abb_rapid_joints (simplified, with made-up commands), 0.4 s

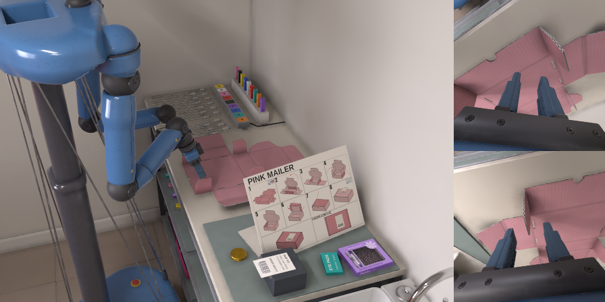R joints -32 -16 125 -12 -94 38, 360 -92 113, 32 -4 -95, 14 99 1, 46. L joints -33 -15 119 -12 -85 -16, 385 73 93, 38 -1 -92, 69 67 28, 30. Torso joints 831. Base. Camera -220 -1601 1238, 35 76 -54, 90 -43 -2
T_ROB_R: MoveAbsJ [-32.3,-16.4,125.2,-11.8,-93.6,37.9], v10, fine, tool0;
T_ROB_R: g_MoveTo 45.6;
T_ROB_L: MoveAbsJ [-32.7,-14.6,119.3,-11.7,-85.5,-16.5], v10, fine, tool0;
T_ROB_L: g_MoveTo 30.0;
Set_torso [830.6];
Set_base [0.0,0.0,0.0];

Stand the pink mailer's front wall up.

T_ROB_R: MoveAbsJ [-39.9,-22.4,116.4,-26.3,-71.2,51.5], v150, fine, tool0;
T_ROB_L: MoveAbsJ [-41.8,-20.1,119.0,-20.4,-73.3,-35.3], v100, fine, tool0;
Set_base [0.0,0.1,0.0];
